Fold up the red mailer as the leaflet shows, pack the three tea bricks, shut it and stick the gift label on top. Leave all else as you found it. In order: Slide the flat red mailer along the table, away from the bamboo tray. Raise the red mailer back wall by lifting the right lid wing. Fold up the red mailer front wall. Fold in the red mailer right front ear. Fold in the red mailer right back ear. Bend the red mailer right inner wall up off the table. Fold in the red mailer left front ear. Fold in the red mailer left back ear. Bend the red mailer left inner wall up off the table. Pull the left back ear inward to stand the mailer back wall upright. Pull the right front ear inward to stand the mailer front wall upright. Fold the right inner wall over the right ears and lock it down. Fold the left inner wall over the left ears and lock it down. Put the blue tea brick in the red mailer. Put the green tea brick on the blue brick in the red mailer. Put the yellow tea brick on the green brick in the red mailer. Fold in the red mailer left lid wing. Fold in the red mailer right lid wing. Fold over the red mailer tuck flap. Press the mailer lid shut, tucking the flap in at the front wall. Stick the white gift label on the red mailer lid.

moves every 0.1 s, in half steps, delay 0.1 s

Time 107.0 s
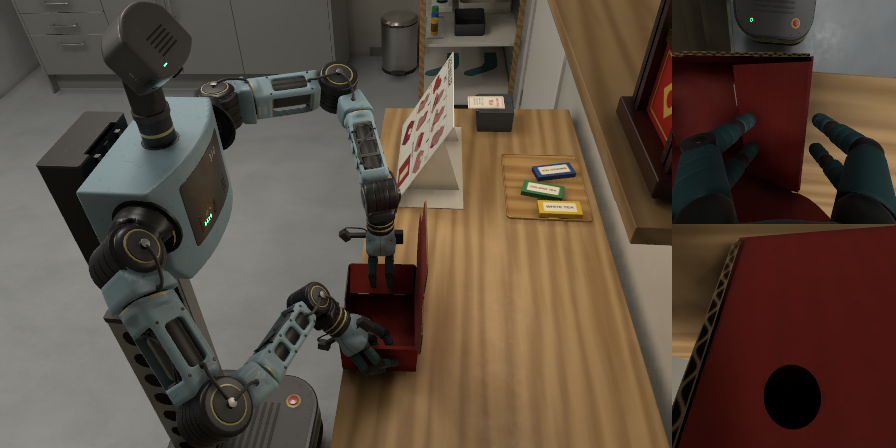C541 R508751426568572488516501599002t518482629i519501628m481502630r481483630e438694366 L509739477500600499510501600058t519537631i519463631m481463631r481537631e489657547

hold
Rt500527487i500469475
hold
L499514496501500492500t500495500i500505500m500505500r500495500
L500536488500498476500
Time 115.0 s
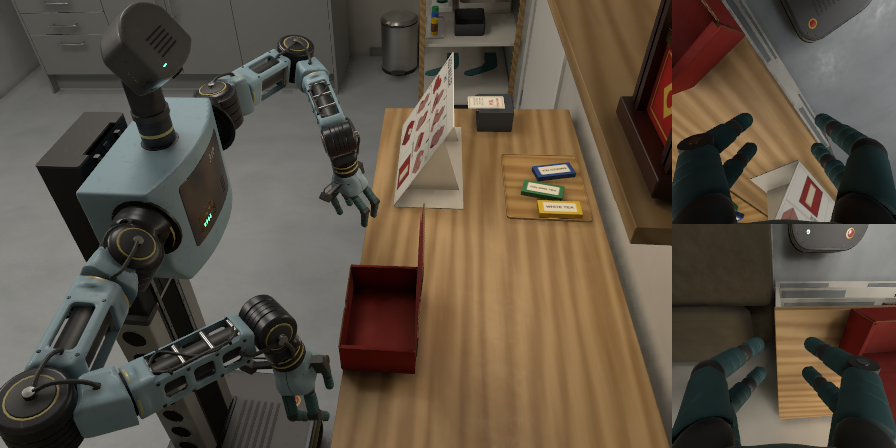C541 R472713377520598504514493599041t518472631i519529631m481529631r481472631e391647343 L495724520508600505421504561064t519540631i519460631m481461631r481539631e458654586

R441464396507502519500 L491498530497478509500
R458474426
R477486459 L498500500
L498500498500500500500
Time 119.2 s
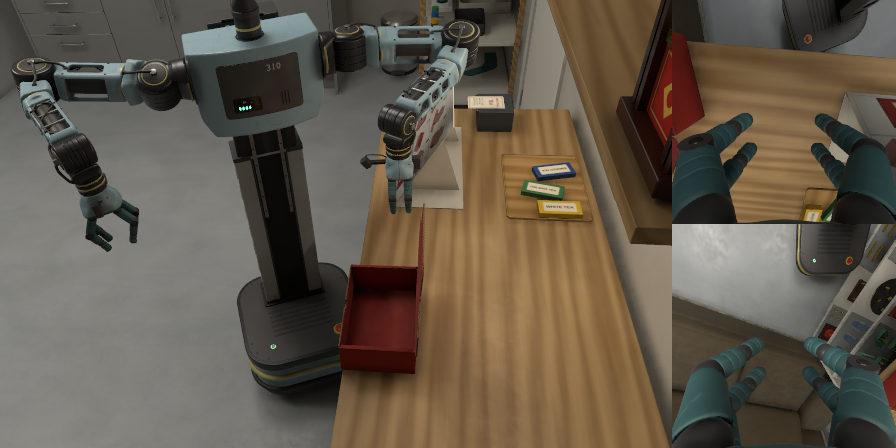C541 R362707488510599493597492524041t518472631i519529631m481529631r481472631e316642556 L525724525503600499511501599064t519540631i519460631m481461631r481539631e567654585

B496507489
hold
hold
hold
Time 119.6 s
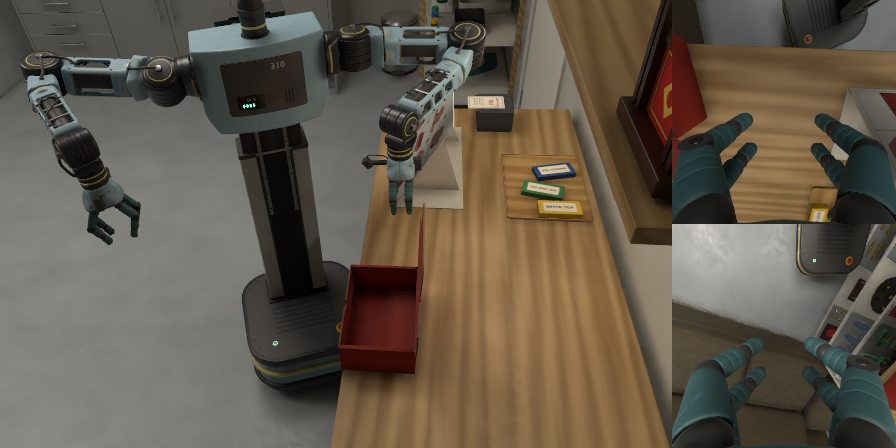C541 R361707491510599493597491522041t518472631i519529631m481529631r481472631e317642560 L524724525503600499513500599064t519540631i519460631m481461631r481539631e569654584

hold
hold
hold
hold
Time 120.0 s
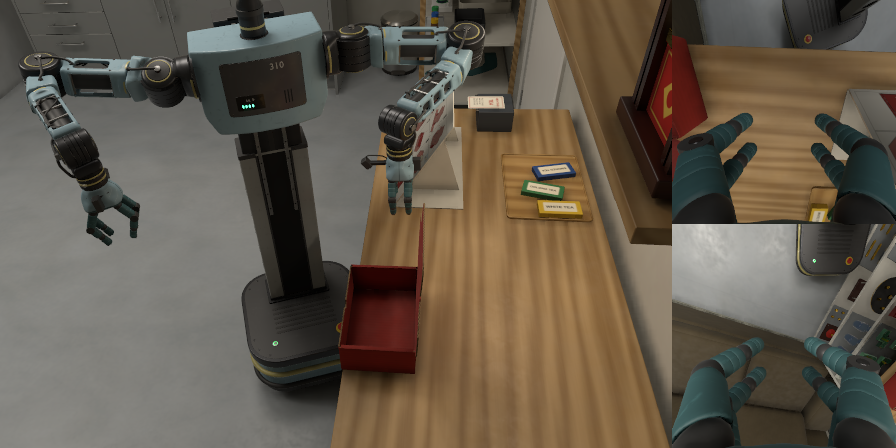C541 R361707491510599493597491522041t518472631i519529631m481529631r481472631e317642560 L524724525503600499513500599064t519540631i519460631m481461631r481539631e568654584

hold
L557500495
L614500487498502498500
L660500483499502496500
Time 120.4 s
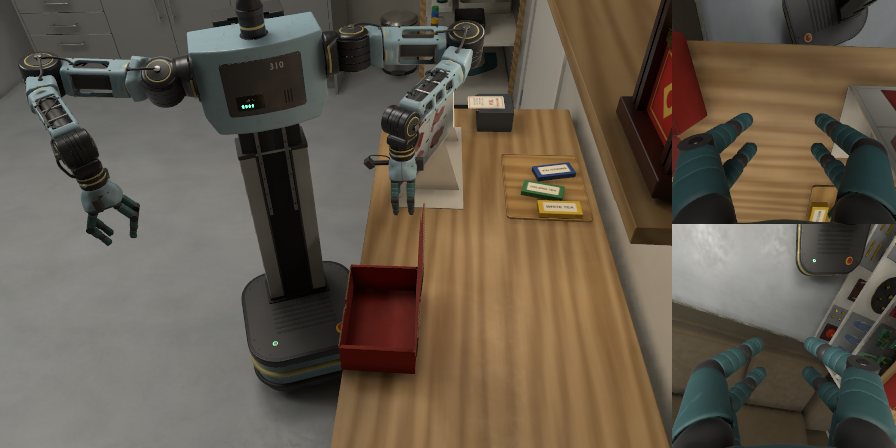C541 R361708490510599493597491522041t518472631i519529631m481529631r481472631e317642560 L532724523503600499513500599064t519540631i519460631m481461631r481539631e569654588

L674498485499502494500
L676498483499502494500
L676498483499502494500
L674498493499502494500
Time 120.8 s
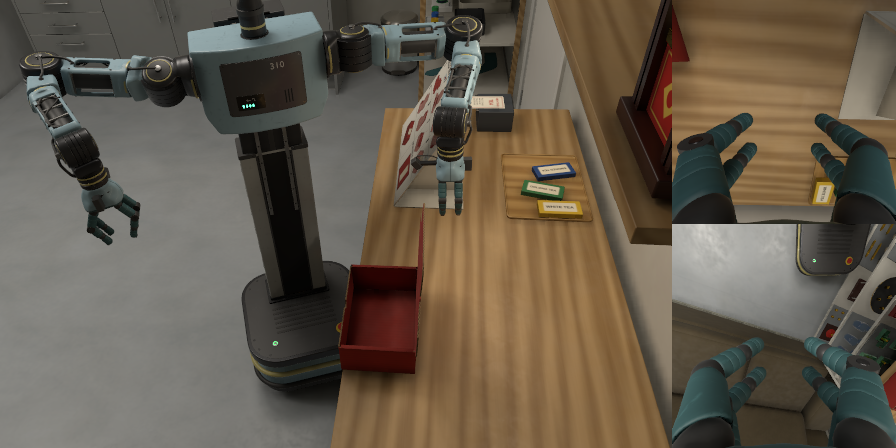C541 R361707491510599493597491522041t518472631i519529631m481529631r481472631e317642560 L561724520505600499514500599064t519540631i519460631m481461631r481539631e568655595

L672500511500500492500
L662500545500496492500
L649502577500492492500
L633502609498490491500
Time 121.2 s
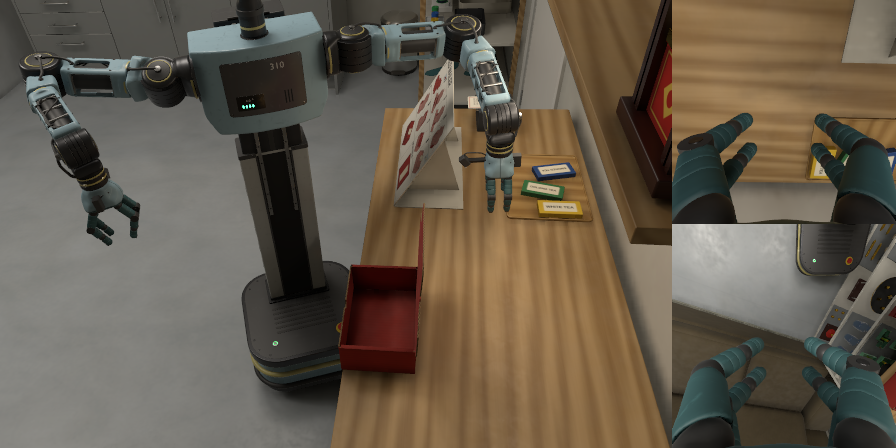C541 R361707491510599493597491522041t518472631i519529631m481529631r481472631e317642560 L589724525508600499513500599064t519540631i519460631m481461631r481539631e568655599

L618504628498488491500e482506580
Re498508500 L610506638500486492500e477510581
L603506641501486494500
L601506640501486494500
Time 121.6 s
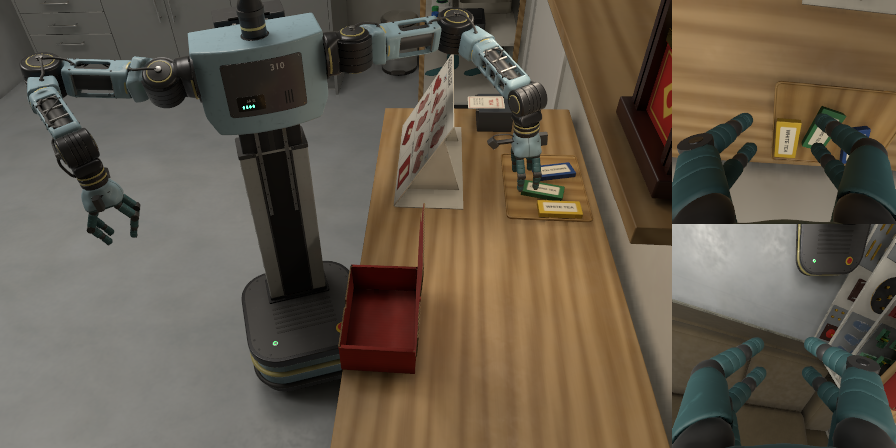C541 R361707491510599493597491522041t518472631i519529631m481529631r481472631e317643560 L609725547512599499506500600064t519540631i519460631m481461631r481539631e565656613

L599512640501486494500
L593522630499486494500
L586538618499488494500
L575560603499488494500
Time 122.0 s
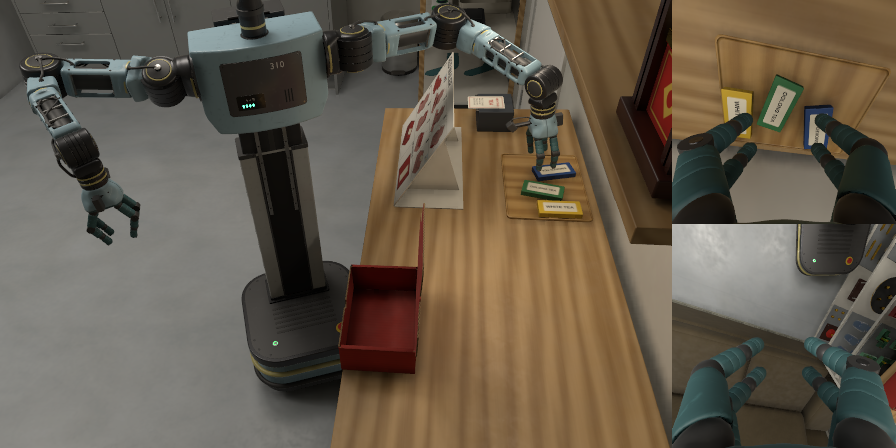C541 R361707491510599493597491522041t518472631i519529631m481529631r481472631e317643560 L625729570514599500498501600064t519540631i519460631m481461631r481539631e562656619

L562574586501490494500
L540558556501492494500
hold
hold
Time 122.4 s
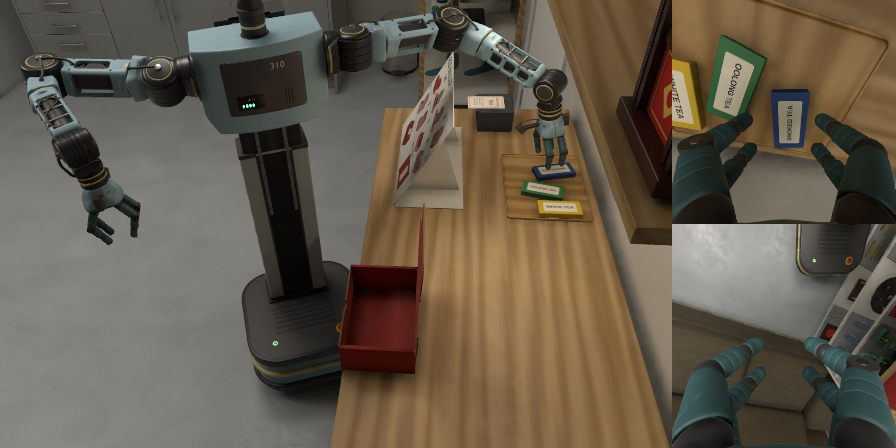C541 R362707491510599493597492522041t518472631i519529631m481529631r481472631e317643560 L634739581517599501493500600064t519540631i519460631m481461631r481539631e563657617

L500498502
hold
hold
L505532505
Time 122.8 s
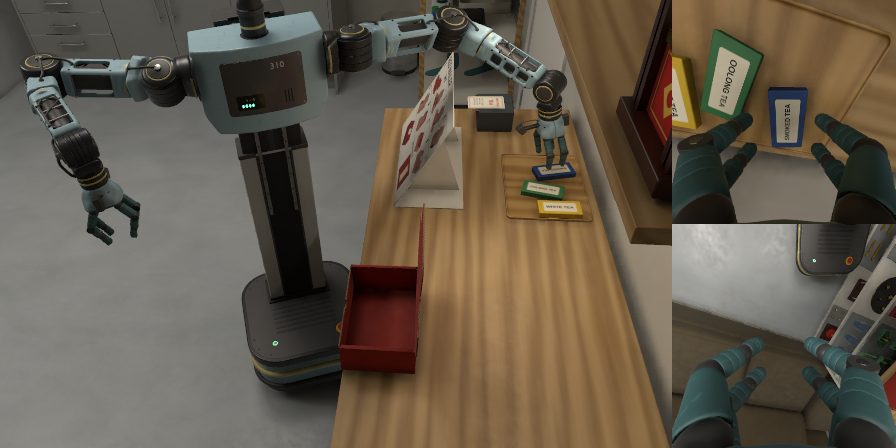C541 R361707491510599493597492522041t518472631i519529631m481529631r481472631e317643560 L634739581517598501493500600064t519540631i519460631m481461631r481539631e563657617

L512562511500498500500
L512576511
L508566508
L503540503
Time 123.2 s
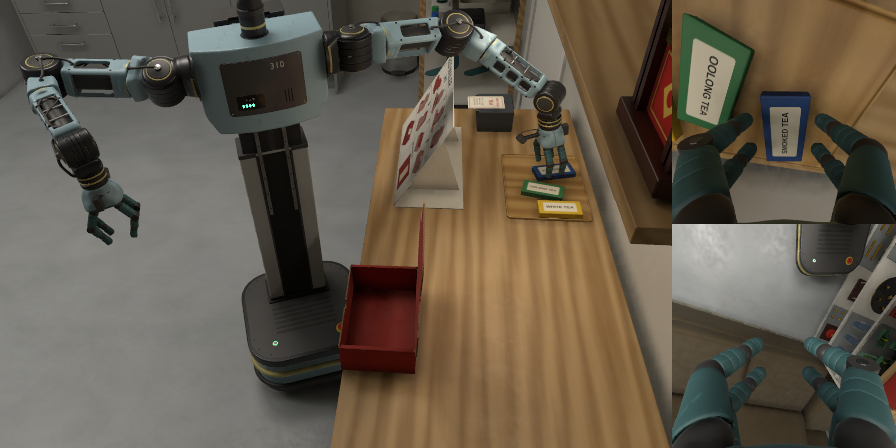C541 R362707491510599493597492522041t518472631i519529631m481529631r481472631e317643560 L636750582517599501492500600064t519540631i519460631m481461631r481539631e566658609

L500518502
hold
hold
hold
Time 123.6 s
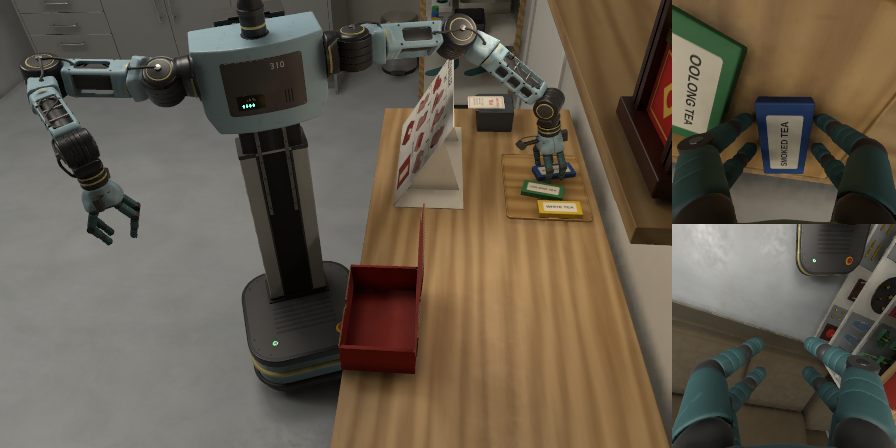C541 R361707491510599493597492522041t518472631i519529631m481529631r481472631e317643560 L636753583517598501492500600064t519540631i519460631m481461631r481539631e566658607

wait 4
L498498500
hold
hold
L498498502
hold
hold
Lt500488500i500512500m500512500r500488500
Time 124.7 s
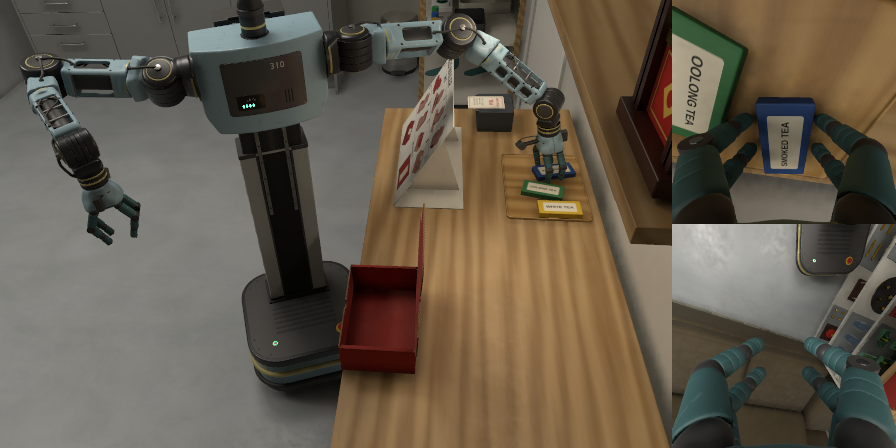C541 R361707491510599493597492522041t518472631i519529631m481529631r481472631e317643560 L636752582517598501492500600064t519540631i519460631m481461631r481539631e566658607

hold
Lt500488500i500512500m500512500r500488500
Lt500499500i500502500m500503500r500498500
Lt500496499i500508499m500509499r500493499
Lt500493498i500513497m500514497r500487497
Lt500492498
Li500513498m500514497
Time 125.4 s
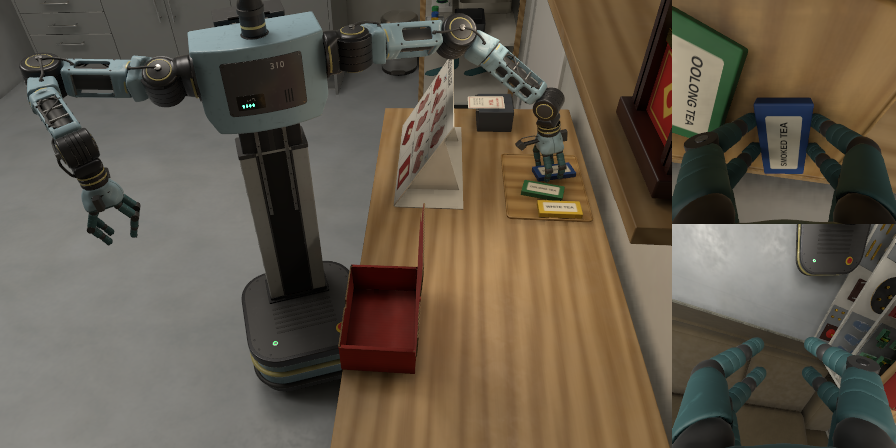C541 R361707491510599493597492522041t518472631i519529631m481529631r481472631e317643560 L636752582517598501492500600050t519533631i519467631m481467631r481533631e566658607

Li500512498
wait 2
L495456497
L488412489500502502500
L473376467500504502500
L454370442500508502500
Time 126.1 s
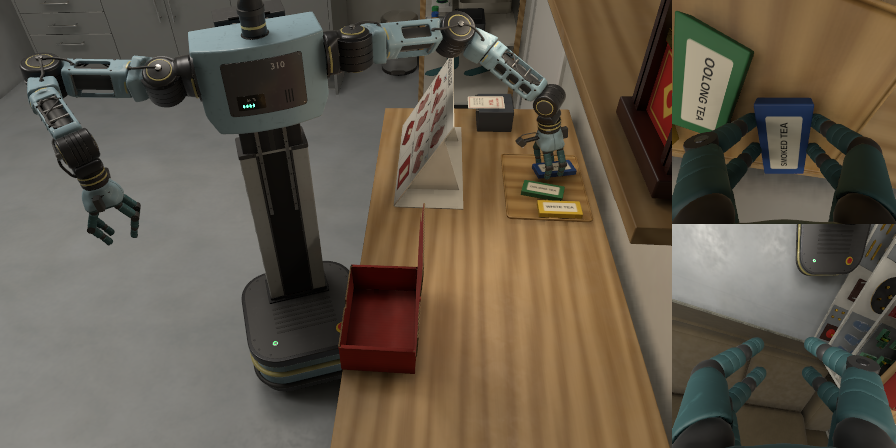C541 R362707491510599493597492522041t518472631i519529631m481529631r481472631e317643560 L635745581516599501492500600050t519533631i519467631m481467631r481533631e564657615

L432392411502512502500
L417420389501514504500
L405454376501514504500
L399476368499514506500
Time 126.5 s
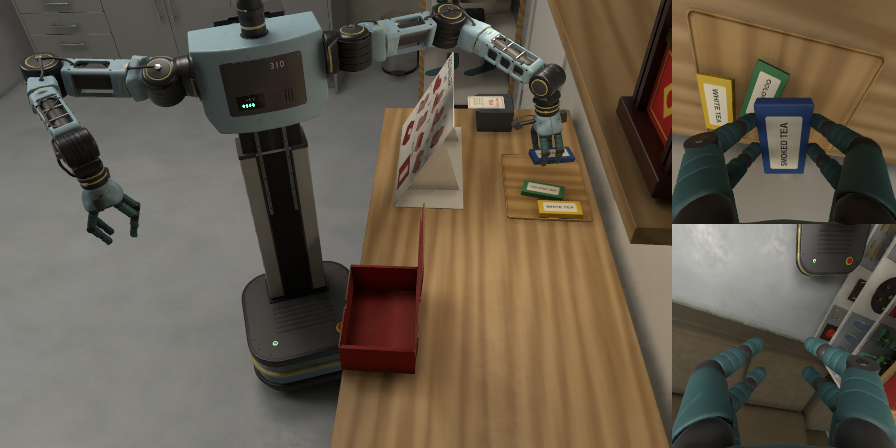C541 R361707491510599493597492522041t518472631i519529631m481529631r481472631e317643560 L623727566515599501499500600050t519533631i519467631m481467631r481533631e563655618

L395486365499512506500
L394490365499514506500
L394492365501514506500
L391492368501514506500
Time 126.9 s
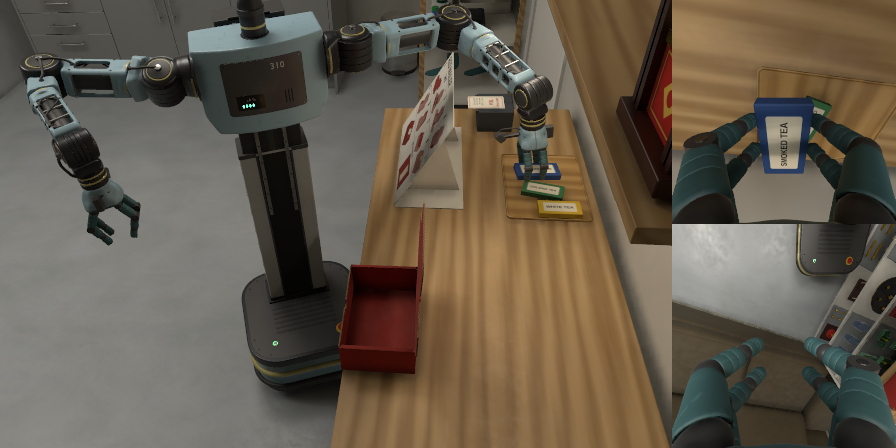C541 R361707491510599493597492522041t518472631i519529631m481529631r481472631e317643560 L606725543513599500507500600050t519533631i519467631m481467631r481533631e566654609

L383494377499512506500
L372494395499510506500
L357494424499508506500
L344494454499506506500
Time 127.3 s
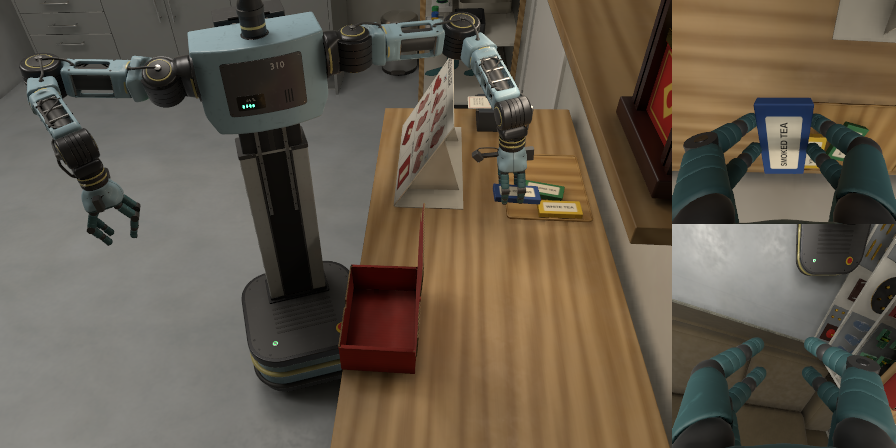C541 R361707491510599493597492522041t518472631i519529631m481529631r481472631e317643560 L587724523510600499513499599050t519533631i519467631m481467631r481533631e568655596

L335496485501504506500
L333498503501502506500
L331500512500500508500
L331500512
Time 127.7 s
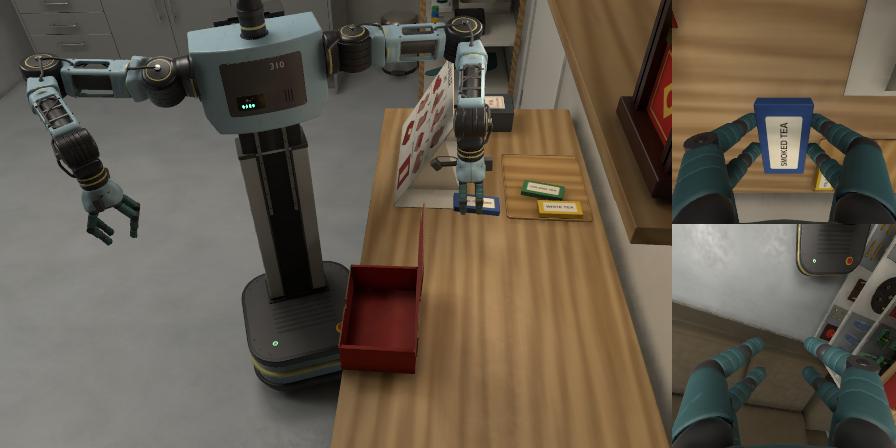C541 R361707491510599493597492522041t518472631i519529631m481529631r481472631e317643560 L559724519507600499515499599050t519533631i519467631m481467631r481533631e569655593

L331500504e502502439
L333502493e496502411
Re500494500 L338504471500500500500e486502374
L347506451500500498500
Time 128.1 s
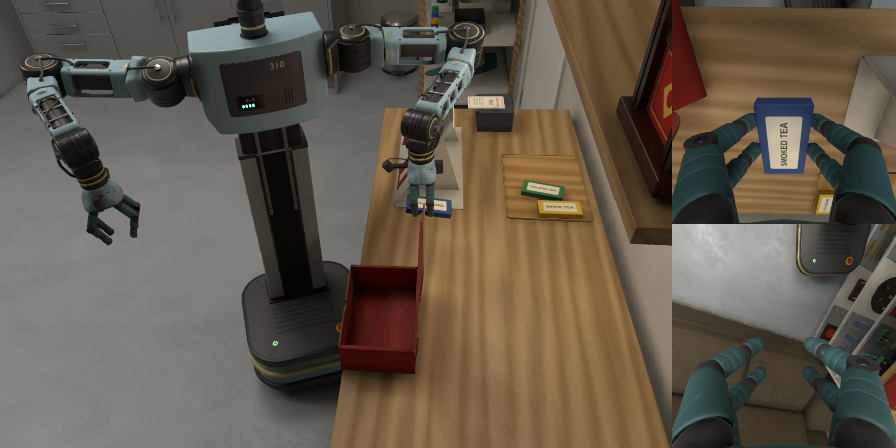C541 R361707491510599493597492522041t518472631i519529631m481529631r481472631e317643560 L530724519506600499515500599050t519533631i519467631m481467631r481533631e568656580

L375504426499500496500
L409504405499500496500
L443502389497500495500
L467502377497498493500
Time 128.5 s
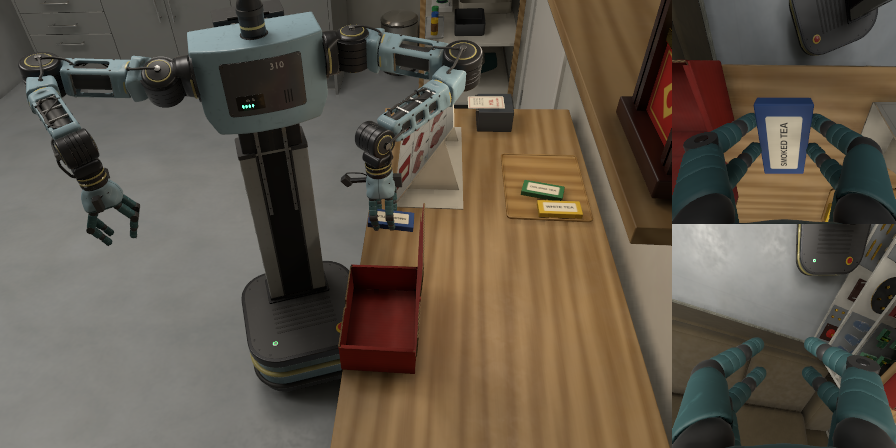C541 R361707490510599493597491522041t518472631i519529631m481529631r481472631e317642560 L510725506509600500515499599050t519533631i519467631m481467631r481533631e559657555

L481500370497498493500e430500404
L487500370497498493500e428496414
L489500368495498493500
L489500370495498493500
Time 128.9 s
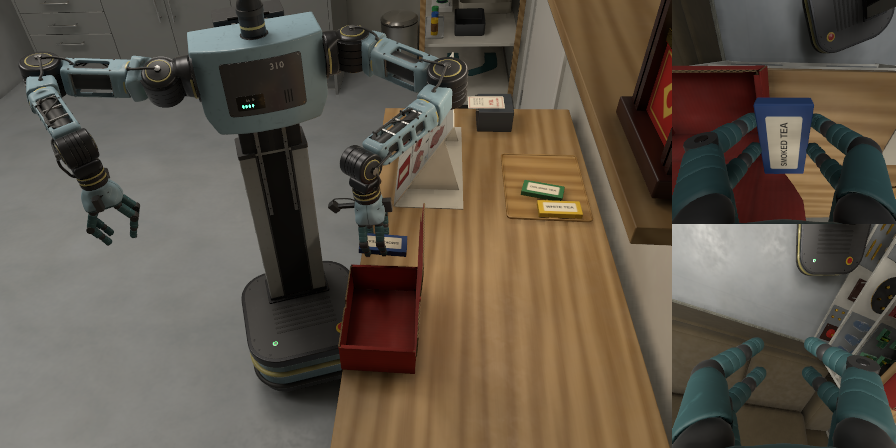C541 R361707491510599493597492522041t518472631i519529631m481529631r481472631e317642560 L506726484513599500514498599050t519533631i519467631m481467631r481533631e547658540

L487508376495500493500
L489520387495500495500
L494554419495500495500
L501584453
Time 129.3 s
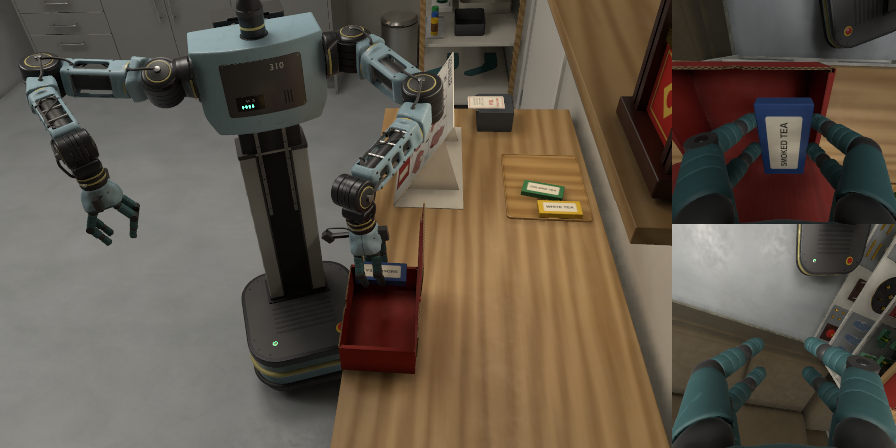C541 R361707491510599493597491522041t518472631i519529631m481529631r481472631e317642560 L504728463516599499513499599050t519533631i519467631m481467631r481533631e531661529

L504610482
L505612497e461554493
L504594501e466542496
L504568501
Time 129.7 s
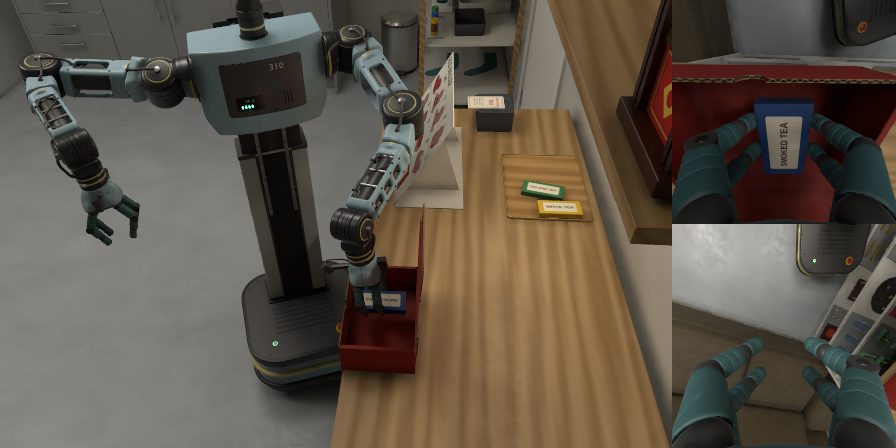C541 R361707491510599493597491522041t518472631i519529631m481529631r481472631e317642560 L504746459517598498513499599050t519533631i519467631m481467631r481533631e523670527

L503538503
L503516503
hold
hold
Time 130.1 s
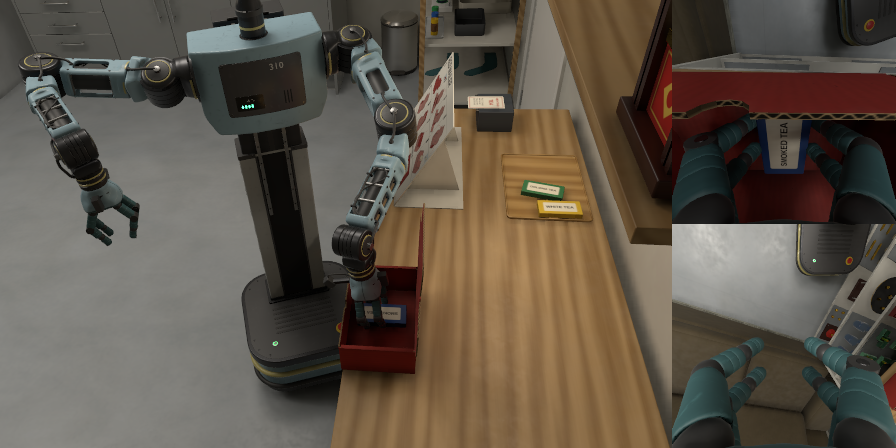C541 R361707491510599493597491522041t518472631i519529631m481529631r481472631e317642560 L504752459517598498513500599050t519533631i519467631m481467631r481533631e522672527

hold
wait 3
L503498503
hold
hold
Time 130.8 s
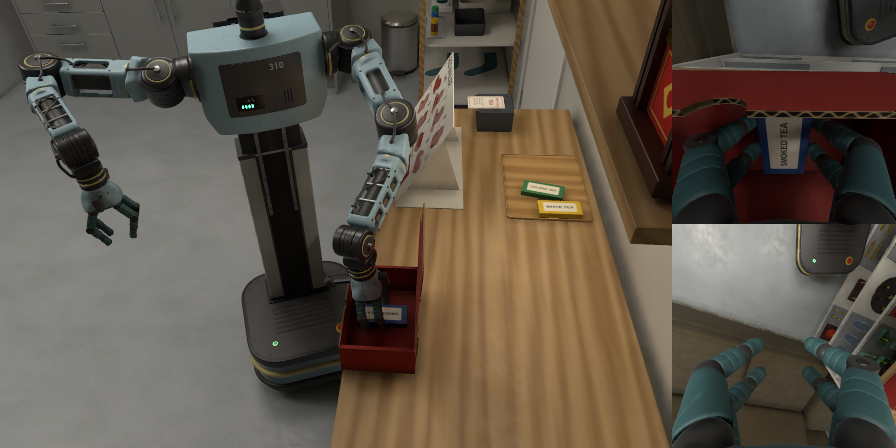C541 R361707491510599493597491522041t518472631i519529631m481529631r481472631e317642560 L504752459517598497513500599050t519533631i519467631m481467631r481533631e522672527

L503498505
hold
hold
hold
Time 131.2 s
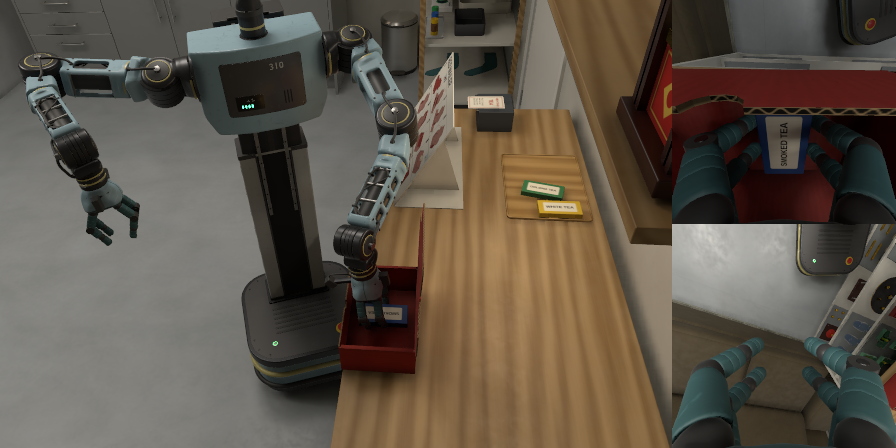C541 R361707491510599493597491522041t518472631i519529631m481529631r481472631e317642560 L504752459517598497513500599050t519533631i519467631m481467631r481533631e523672527

Lt500496500i500506499m500507499r500493499
Lt500501500i500501500m500501500r500501500
Lt500502500i500498500m500498500r500502500
Lt500504500i500496500m500496500r500504500
Lt500504500i500495500m500496500r500504500
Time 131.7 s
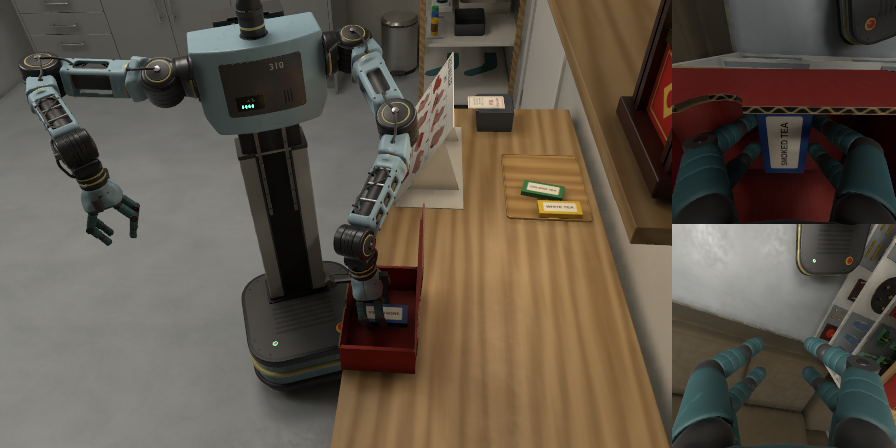C541 R361707491510599493597491522041t518472631i519529631m481529631r481472631e317642560 L504752459517598497513500599055t519535631i519465631m481465631r481536631e523672527

Lr500503500
Li500498500m500497500
hold
Lm500499500
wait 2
L502454498502500502500
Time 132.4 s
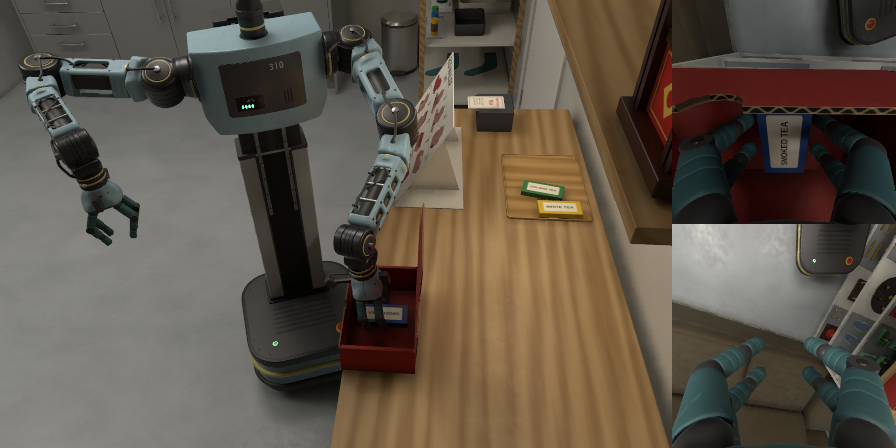C541 R361707491510599493597491522041t518472631i519529631m481529631r481472631e317642560 L504752459517598497513500599061t519538631i519461631m481461631r481538631e523672527

L505412497501500504500
L507378497
L507376504501500504500
L509396531501500504500e552448516
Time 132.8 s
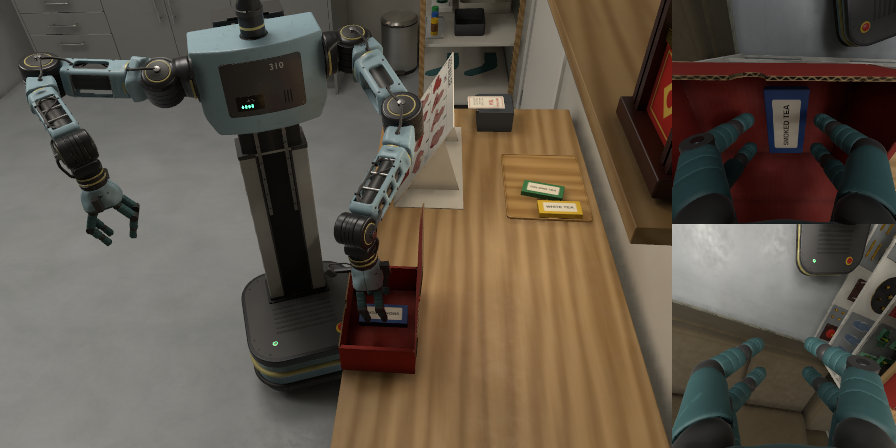C541 R361707491510599493597491522041t518472631i519529631m481529631r481472631e317642560 L505738458516599498513500599061t519538631i519461631m481461631r481538631e528664528

L511424566501500506500e574460533
L514456608501500506500e598470557
L515478641503502507500e609482580
L516492662503502507500e604492592
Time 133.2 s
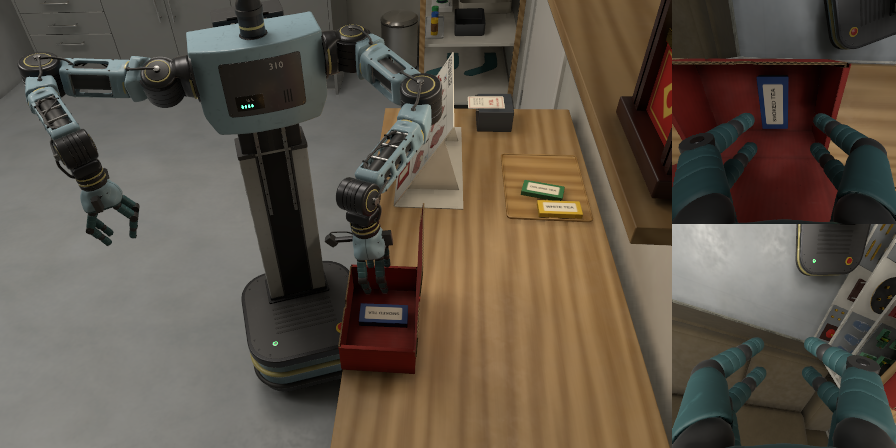C541 R361708491511599493597491522041t518472631i519529631m481529631r481472631e317642560 L506726469513599497514501599061t519538631i519461631m481461631r481538631e543658537

L516496672505502507500e598494602
L520496673505502507500e588494610
L529496669e577496618
L558494651505500507500e571494637
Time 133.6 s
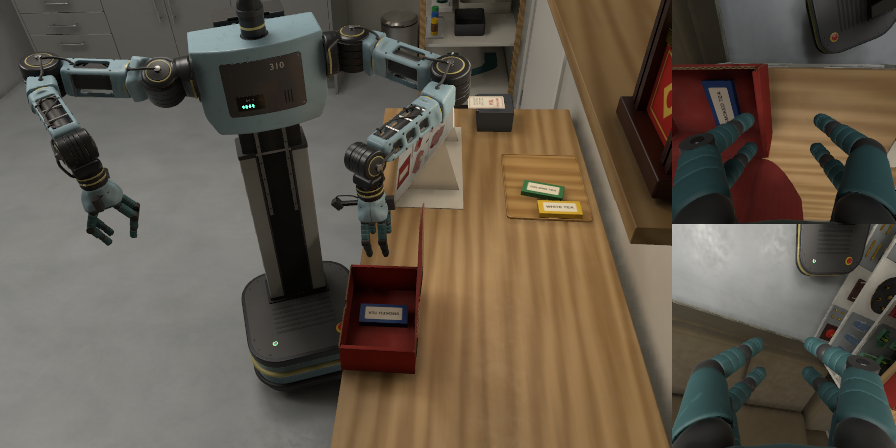C541 R361707491510599493597491522041t518472631i519529631m481529631r481472631e317643560 L509725497509600497515502599061t519538631i519461631m481461631r481538631e559657555

L594496626505500507500e559494653
L630494594505500507500e545490660
L651496565505500505500
L664496538
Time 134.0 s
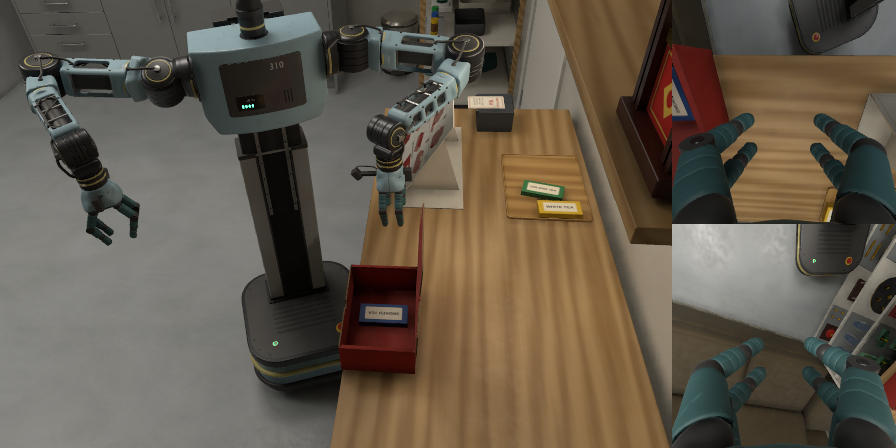C541 R361707491510599493597491522041t518472631i519529631m481529631r481472631e317642560 L525724517505600498516501599061t519538631i519461631m481461631r481538631e568656582

L669498516502500498500
L670498500501500496500
L670500492499500494500
L672500494499500494500
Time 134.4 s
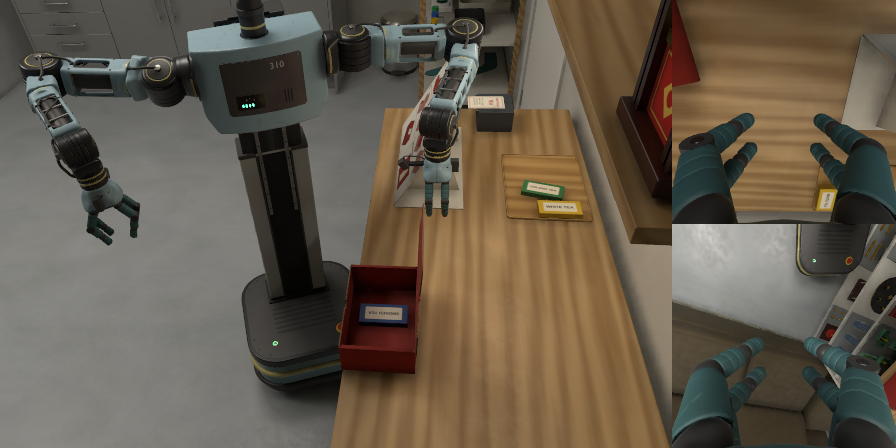C541 R361707491510599493597491522041t518472631i519529631m481529631r481472631e317642560 L553724520504600499516500599061t519538631i519461631m481461631r481538631e569655594

L671500504500500492500
L666502528500504492500
L657504557498508491500
L642506588498514491500
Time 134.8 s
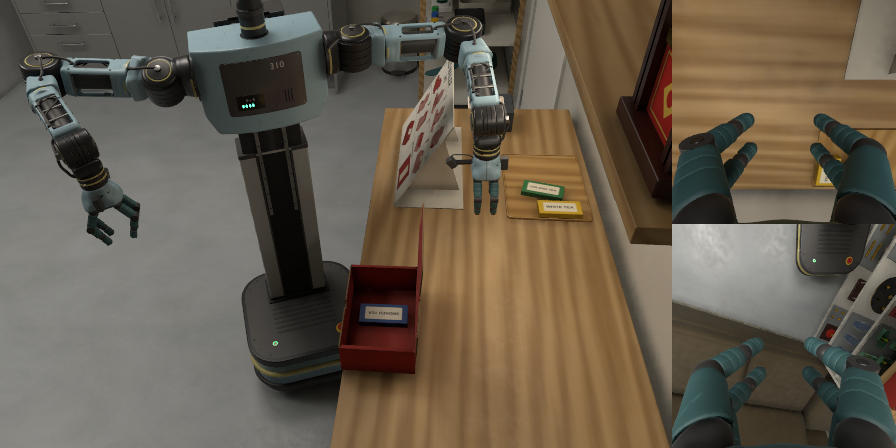C541 R361707491510599493597491522041t518472631i519529631m481529631r481472631e317642560 L581724521507600499517500599061t519538631i519461631m481461631r481538631e568654597

L625508615498516489500e486498581
Re500500498 L612508630498518489500e480500588
L602514636498518491500e474502584
L590524625497518493500
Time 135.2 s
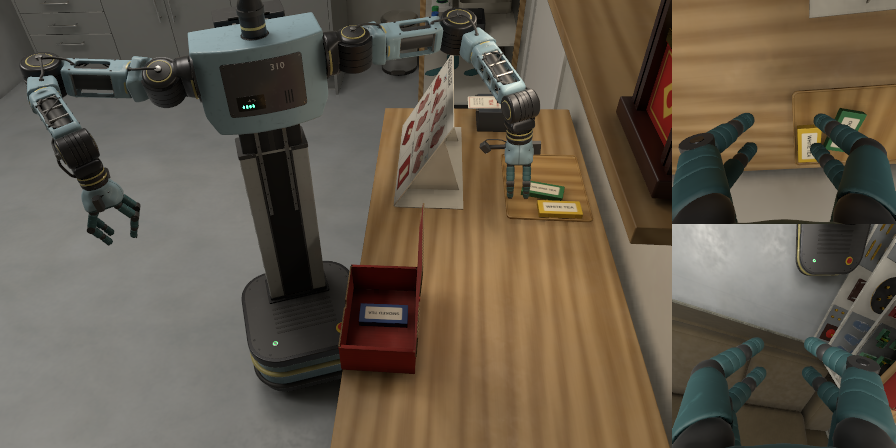C541 R361707491510599493597491522041t518472631i519529631m481529631r481472631e317642560 L603725539512599496527500596061t519538631i519461631m481461631r481538631e565654611

L580542615499518494500
L570562598500516492500
L558572585500516492500
L538556558
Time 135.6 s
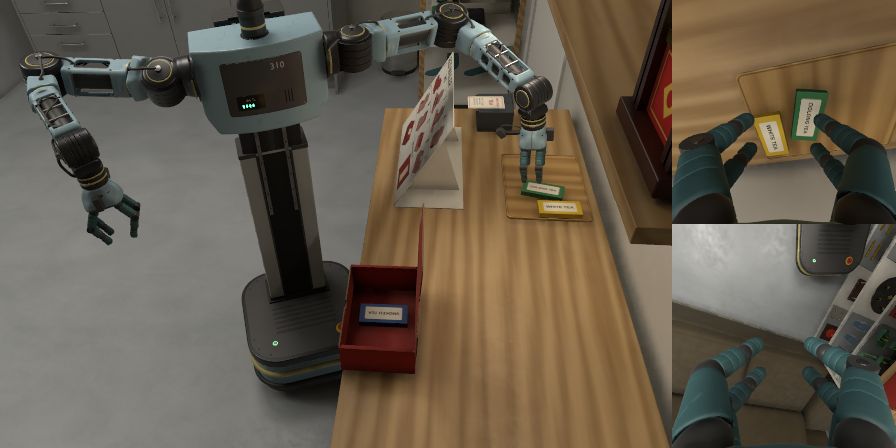C541 R361707491510599493597491522041t518472631i519529631m481529631r481472631e317642560 L617733558514599494537500593061t519538631i519461631m481461631r481538631e563654617

hold
hold
hold
hold
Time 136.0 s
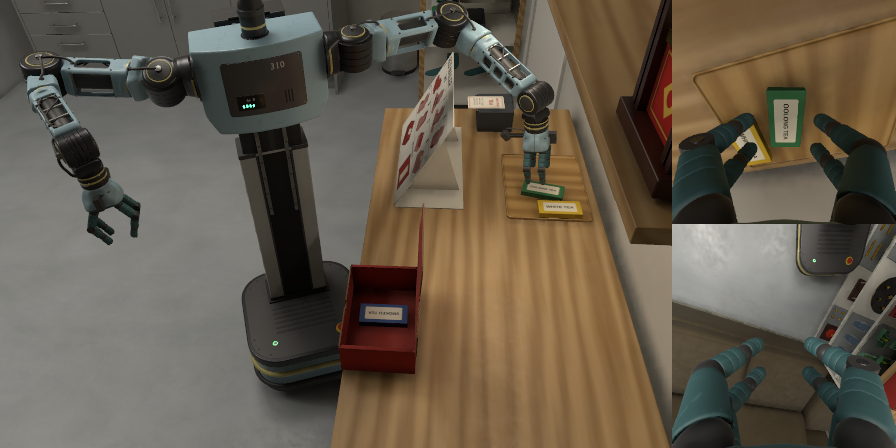C541 R361707491510599493597492522041t518472631i519529631m481529631r481472631e317642560 L620739563516599493540500592061t519538631i519461631m481461631r481538631e563654618

hold
hold
L496500499
hold
L496500499
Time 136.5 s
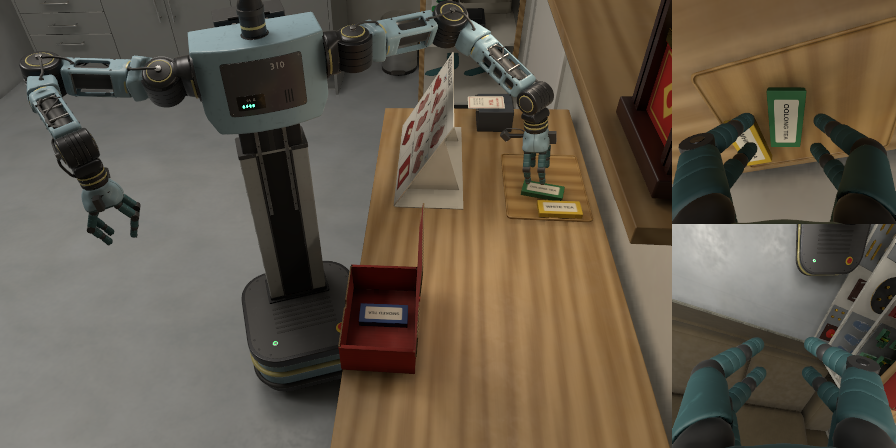C541 R361707491510599493597492522041t518472631i519529631m481529631r481472631e317642560 L620739563516598493540500592061t519538631i519461631m481461631r481538631e563654618

hold
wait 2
L504530501
L510560500500498500500
L510576500
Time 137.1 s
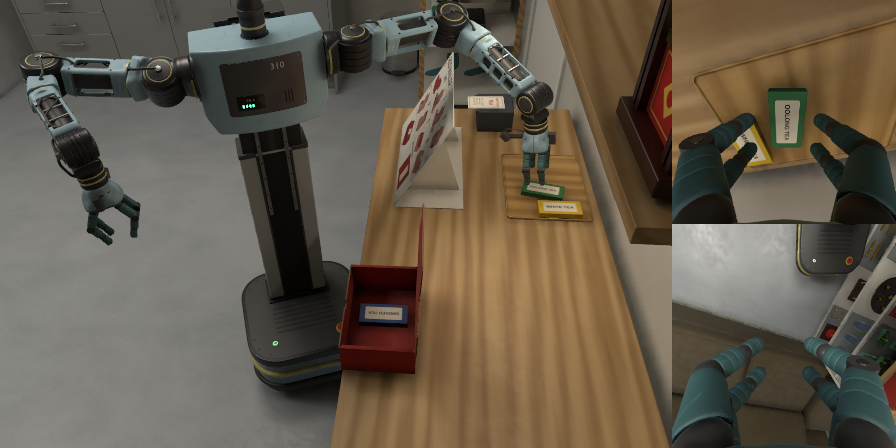C541 R361707491510599493597491522041t518472631i519529631m481529631r481472631e317642560 L620741563516599493540500592061t519538631i519461631m481461631r481538631e564655615

L506568499
L502544500
hold
hold
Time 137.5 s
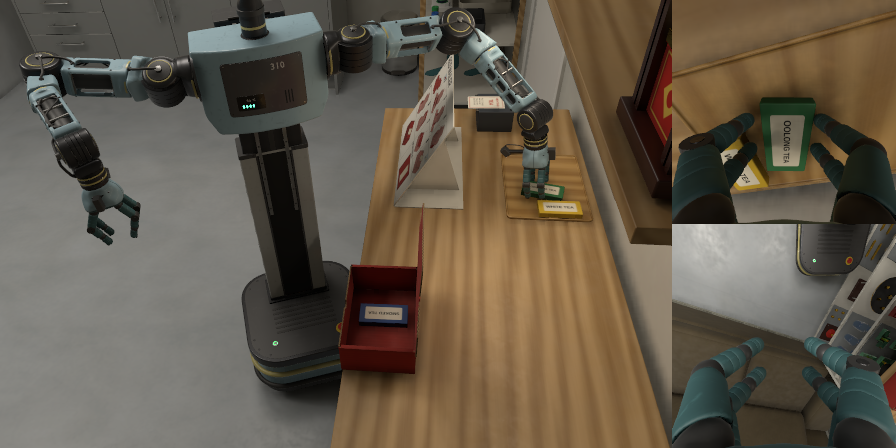C541 R362707491510599493597492522041t518472631i519529631m481529631r481472631e317642560 L622752563516599494539500592061t519539631i519461631m481461631r481538631e566656609

hold
hold
hold
Lt500488500i500512500m500512500r500488500
hold
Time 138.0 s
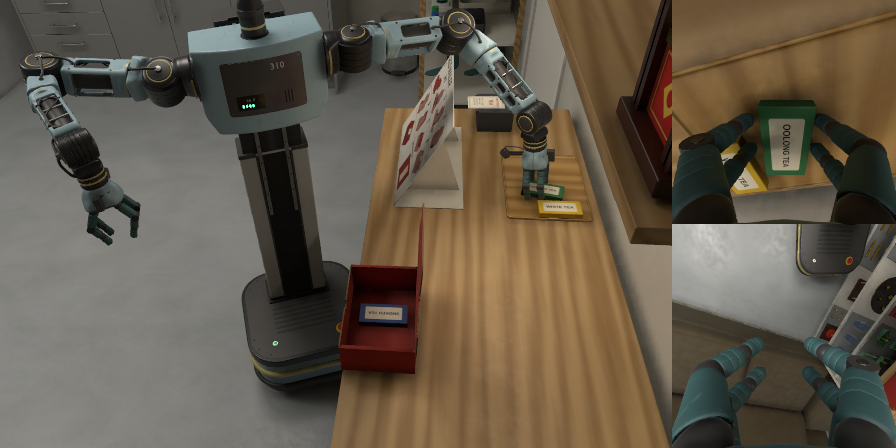C541 R361707491510599493597492522041t518472631i519529631m481529631r481472631e317642560 L622752563516599494539500592058t519537631i519463631m481463631r481537631e566656609

Lt500489500i500512500m500512500r500488500
Lt500500499i500505499m500503499r500497499
Lt500496499i500510498m500509498r500492498
Lt500493498i500514497m500513497r500488497
hold
Li500512498
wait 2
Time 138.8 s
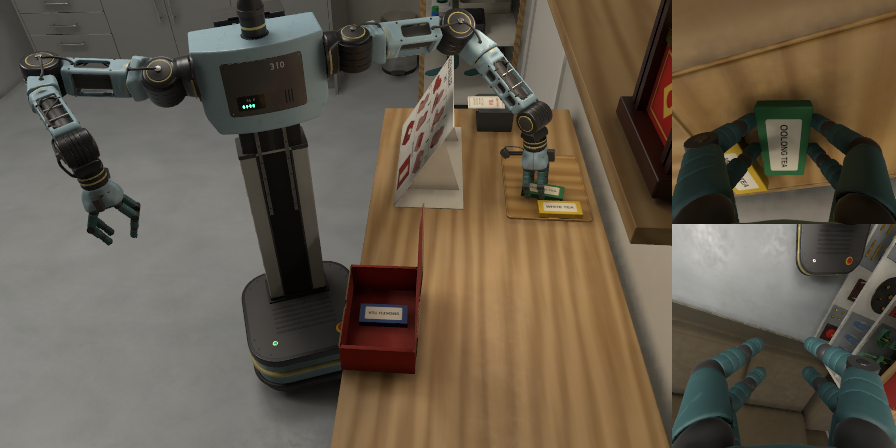C541 R361707491510599493597492522041t518472631i519529631m481529631r481472631e317642560 L622752563516599494539500592050t519533631i519467631m481467631r481534631e566656609

hold
L494454499
L490410491500498500500
L473376467500492502500e481490547
L452372440501488504500e490496526
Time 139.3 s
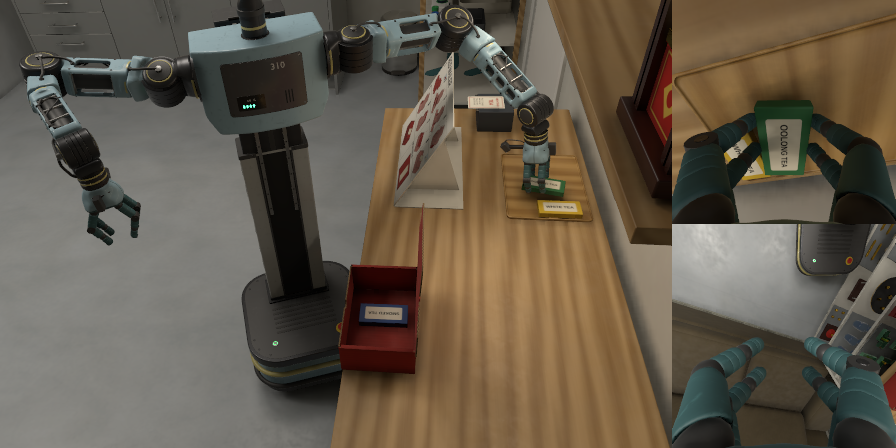C541 R362707491510599493597492522041t518472631i519529631m481529631r481472631e317642560 L620741561516599494538500593050t519533631i519467631m481467631r481534631e564654615

L428392410501484506500
L414420390503482507500
L403452375503480507500
L398474370503482507500
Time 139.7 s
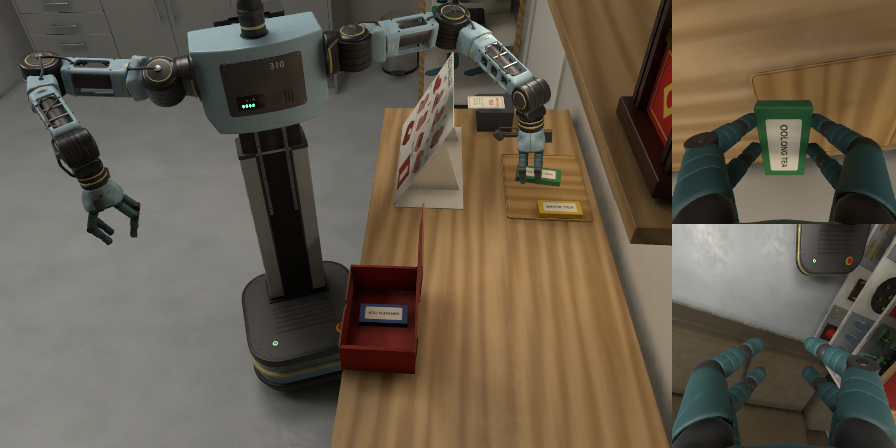C541 R361707491510599493597492522041t518472631i519529631m481529631r481472631e317642560 L607726544513599496528500596050t519533631i519467631m481467631r481534631e565654612

L390486372501482506500
L381490382500484508500
L366490406500486508500
L354492432500490508500
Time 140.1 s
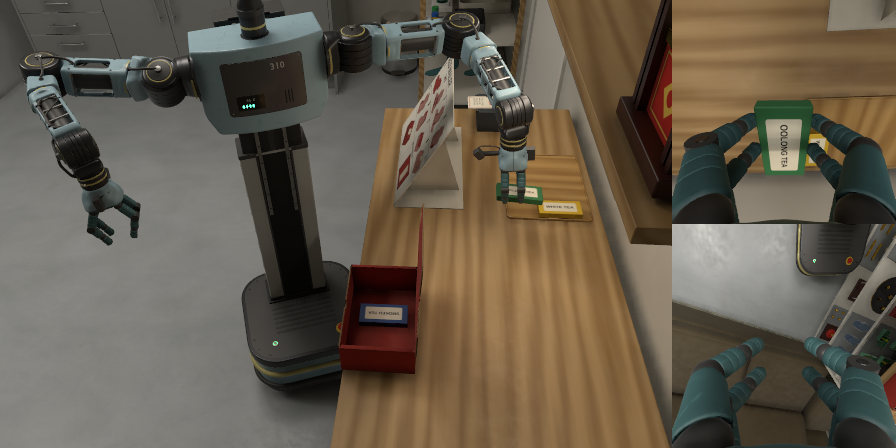C541 R361707491510599493597492522041t518472631i519529631m481529631r481472631e317642560 L588724523509600499518500598050t519533631i519467631m481467631r481533631e568655598

L342494464
L336496491501498506500
L332498509
L330500514501500506500
